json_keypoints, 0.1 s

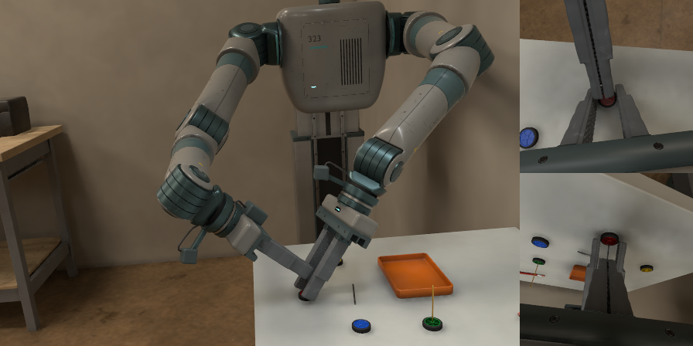R 737 -179 58, -20 71 -68, -97 -26 1, 1. L 735 -174 19, 15 -55 -82, -97 -25 0, 29. Camera 1529 -245 458, -96 0 -27, 3 100 -8
{"right": {"points": [760.8, -264.0, 139.9, 747.0, -176.6, 58.2, 726.7, -182.1, 58.5]}, "left": {"points": [717.1, -107.8, 117.8, 711.3, -180.4, 19.3, 758.3, -168.0, 19.4]}}

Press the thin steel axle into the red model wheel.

{"right": {"points": [760.4, -263.6, 143.2, 746.2, -176.5, 61.3, 726.9, -181.7, 61.5]}, "left": {"points": [716.8, -107.6, 117.5, 716.2, -179.1, 19.1, 753.7, -169.2, 19.3]}}
